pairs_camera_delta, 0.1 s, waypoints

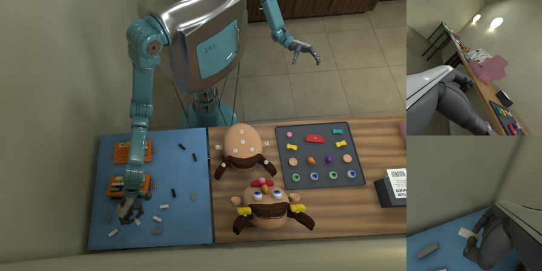R -269 336 1012, 30 68 67, -82 55 -18, 2, tips 18 34 106, 18 58 108, 7 44 65. L 506 -363 1239, 0 93 -38, -100 1 4, 96, tips 15 12 123, 21 -106 124, 4 -106 125. Base. Camera 1114, -6 -38 -92

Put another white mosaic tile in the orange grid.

R: position x=-11 y=-52 z=-8 rotation rx=-0.2 ry=-4.0 rz=-8.6 grip=-2 thumb thumb_x=+0 thumb_y=+5 thumb_z=-2 index index_x=+1 index_y=-5 index_z=-3 middle middle_x=+0 middle_y=+1 middle_z=-2 | L: position x=+0 y=+0 z=+0 | base forward=+0 left=+0 turn_left=+0.0
